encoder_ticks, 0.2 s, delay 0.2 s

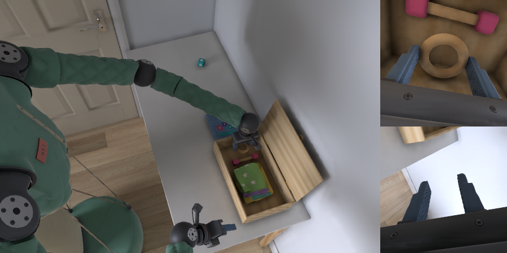R joints 37 72 -69 131 8 -59 -10, 642 -346 1027, 77 1 -64, 64 0 77, 40. L joints 53 17 -68 68 53 -84 -44, 876 29 848, 1 0 -100, -100 -1 -1, 68. Torso joints 891. Base. Camera 451 -537 2155, 14 49 -86, 96 -29 -1
2464,2866,1268,3542,2133,1377,1929,40,2647,2238,1276,2818,2653,1092,1547,68,891,0,0,2048

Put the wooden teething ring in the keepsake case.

2464,2866,1268,3542,2133,1377,1929,40,2637,2227,1272,2791,2645,1113,1537,63,891,0,0,2048
